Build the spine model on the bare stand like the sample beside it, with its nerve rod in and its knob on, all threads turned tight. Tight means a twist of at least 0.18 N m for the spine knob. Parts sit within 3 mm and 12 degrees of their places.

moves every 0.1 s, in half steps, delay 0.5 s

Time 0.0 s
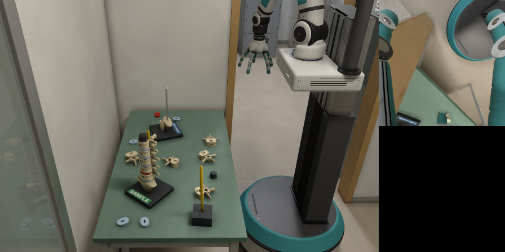C530 R586666699500600500499500400158t500410647i585472647m553573647r447573647l415472647e611516653

hold
B500505500
B500517500
R501498496 B500532500
B500543500
B500545500
B500538501
B500523501
B501509500
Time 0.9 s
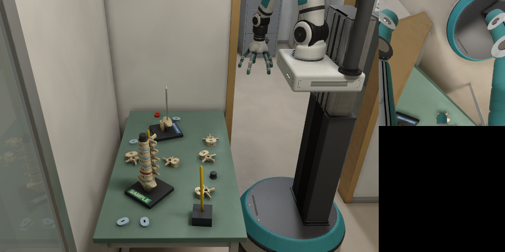C530 R586666696500600499499499400158t500410647i585472647m553573647r447573647l415472647e611516651

B507506499
B517513500
B526523500
B534532500
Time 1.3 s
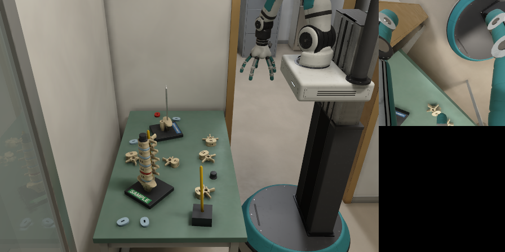C530 R586665675500600500499500400158t500410647i585472647m553573647r447573647l415472647e611516632

B540539500
B544542501
B545543501
B544542500
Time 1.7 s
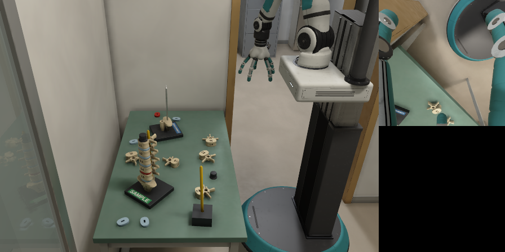C530 R582666673500600499499499400158t500410647i585472647m553573647r447573647l415472647e608516628

B541539500
B536533500
B528527500
B520519500
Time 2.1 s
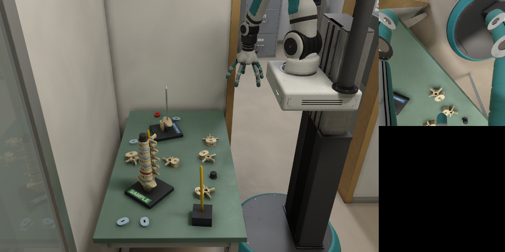C530 R563666655500600500499500400158t500410647i585472647m553573647r447573647l415472647e591516612

B511510500
hold
hold
hold
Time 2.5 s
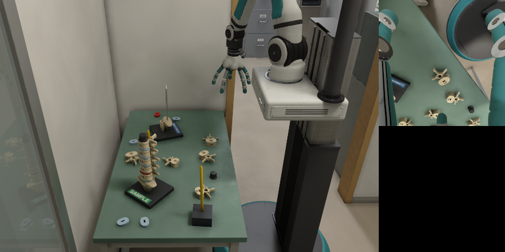C530 R545666639500600500499500400158t500410647i585472647m553573647r447573647l415472647e572516595

hold
hold
hold
hold
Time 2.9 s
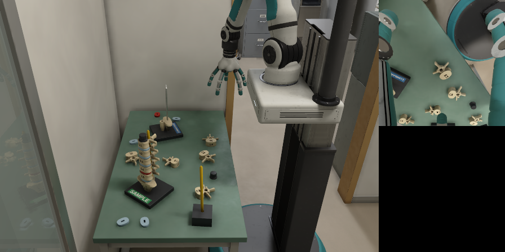C530 R541666635500600500499500400158t500410647i585472647m553573647r447573647l415472647e567516590

hold
R483488504505506503500t500503500i497501500m498497500r502497500l503501500
R463476507512512509500t500507500i493502500m496494500r504494500l507502500
R449466507517516513500t500510500i491503500m494492500r506492500l509503500
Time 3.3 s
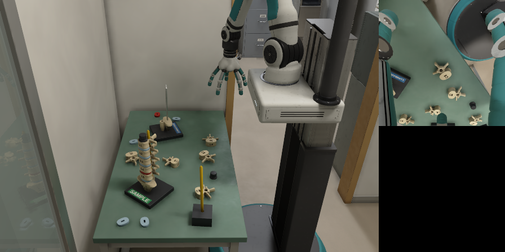C530 R541666635500600500499500400158t500410647i585472647m553573647r447573647l415472647e567516590

R440460507518520517500t500511500i490503500m494492500r506492500l510503500
R427452502517524523500t500509500i490503500m494492500r506492500l510503500
R417446495516526527500t500506500i490503500m494491500r506491500l510503500
R406440486513526530500t500505500i490504500m494491500r506491500l510504500
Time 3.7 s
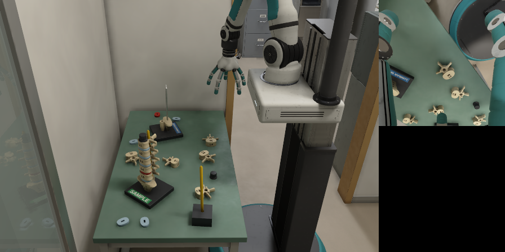C530 R539664636498600503496503400158t500412647i584473647m552571647r448571647l416473647e567515589

R400438478510526534500t500505500i490504500m494491500r506491500l510504500
R401438468503528536500t500506500i490504500m493491500r507491500l510504500
R401440458499526537500t500507500i489503500m493491500r507491500l510503500
R402444448493524535500t500508500i489503500m493491500r507491500l511503500
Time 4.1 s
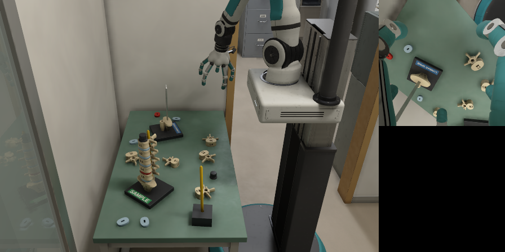C530 R524655638486597517478514403135t500425647i571477647m544561647r456561647l429477647e569513580

R404448438487522534500t500509500i489503500m493491500r507491500l511503500
R408450431484520531500t500509500i489504500m493491500r507491500l511503500
R412456424480520528500t500509500i495502500m497496500r503496500l505502500
R414460416475518527500t500509500i495502500m497496500r503496500l505502500
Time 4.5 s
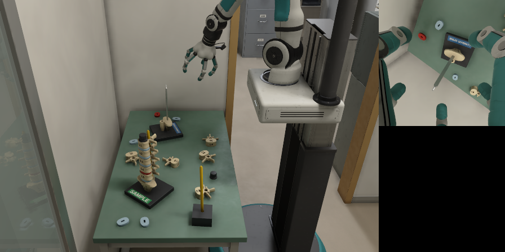C530 R505643633470591527458513410116t500430647i561480647m538552647r462552647l439480647e574511570

R418466411471516524500t500509500i496501500m498497500r502497500l504501500
R423470406470516519500t500505500
R427474399469516515500t500506500
R430478395468516512500t500503499i496501499m497496499r503496499l504502499
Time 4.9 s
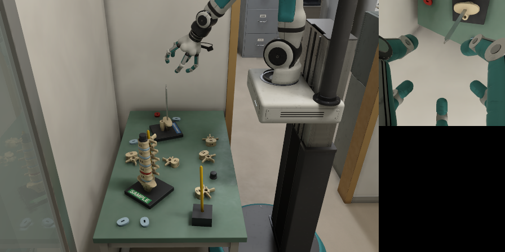C530 R481630619451583527441492420089t500442647i547485647m529540647r471540647l452484647e578511566

R435484392466516510500t500508498i490503497m494491497r506491497l511504497
R440488389466514506500t500502500i501500500m500500499r500500499l500500499
R442490388464514503500m502503500r498503500l497499500
R446492387465516501500i505498501
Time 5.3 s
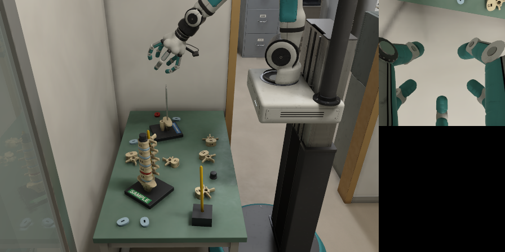C530 R463623599441579518434466433078t500451647i543486647m527537647r473537647l456486647e577511565

R451494386465518499500l497499501
R453498385466518497500
R456500383466520495500
R458504382465520493500
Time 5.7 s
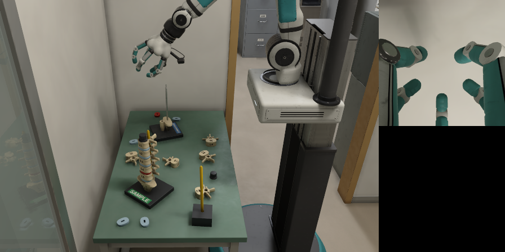C530 R449619576438578506429448452067t500456646i539487646m524533645r476533645l462488645e571511565

R462510383465522491500
R466516384468524488500
R468520382469524484500
R472528383471528478500
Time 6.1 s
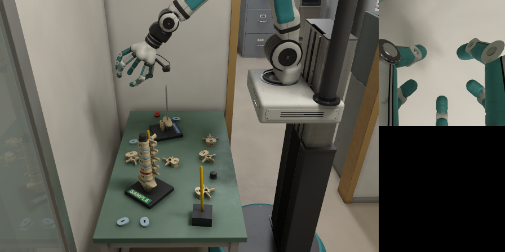C530 R437618551439579495424439477074t500455647i542486646m526536646r474536646l457486647e562513562

R476536386473532475500
R483546390477536469500
R490554394480538464500
R500562405488542460500
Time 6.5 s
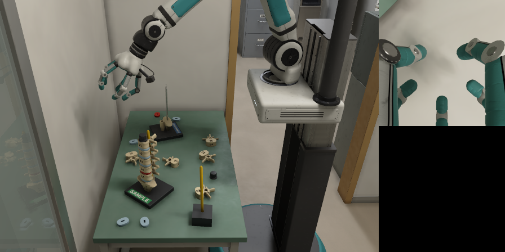C530 R429621524443581486418444506074t500455647i542486646m526536646r474536646l457486647e550516556

R510566420494544457500
R517564440502542459500
R521558458505536464500
R523552473507530471500
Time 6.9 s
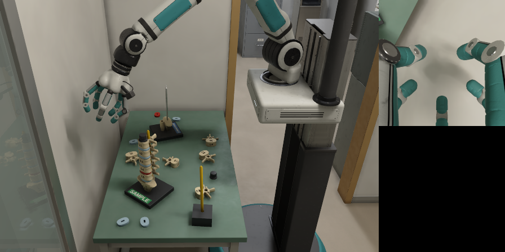C530 R424629502455588483414462533074t500455647i542486646m526536646r474536646l457486647e536525546

R523548483508526475500
R519546490508518484500
R513544497507512489500
R508526500
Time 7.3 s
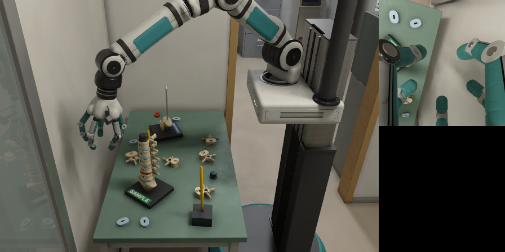C530 R426645482483598492424492564074t500455647i542486646m526537646r474536646l457486647e522541533

hold
hold
hold
hold
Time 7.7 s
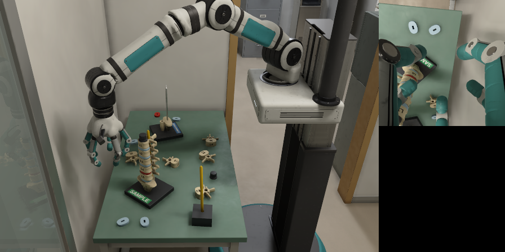C530 R431656479498600499435499576074t500455647i542486646m526537646r474536646l457486647e515554526

R503496503
R503496505
R503496505
hold
hold
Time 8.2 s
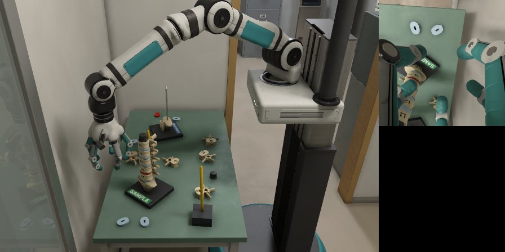C530 R431659479500600500436499577074t500455647i542486646m526537646r474536646l457486647e514556525

R502518500
R502540500
R503568503
R501584502498500500500
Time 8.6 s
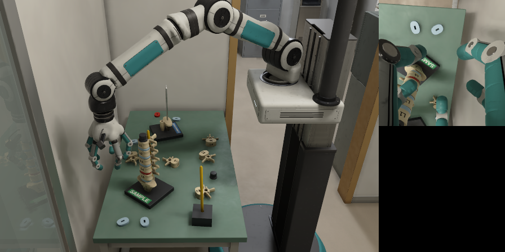C530 R431658479499600500436499577074t500455647i542486646m526537646r474536646l457486647e514556526

R503594503
R502590500
R502576500500500500500
R504558501
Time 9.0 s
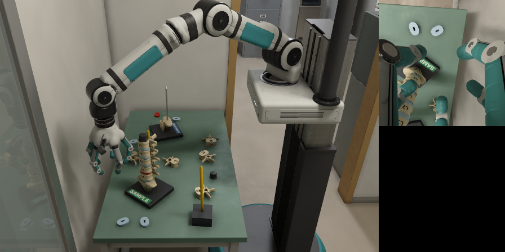C530 R431663479500600500436500577074t500455647i542486646m526537646r474536646l457486647e513558525

R504538501
R503524503
R501510502
hold
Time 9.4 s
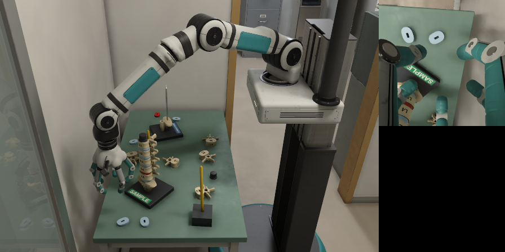C530 R431683479500600500436500577074t500455647i542486646m526537646r474536646l457486647e509569523

hold
hold
R506518501500506500500t500504500i497501500m499498501r501498501l503501500
R510542501500510500500t500506500i496502500m498497501r502497501l505502500
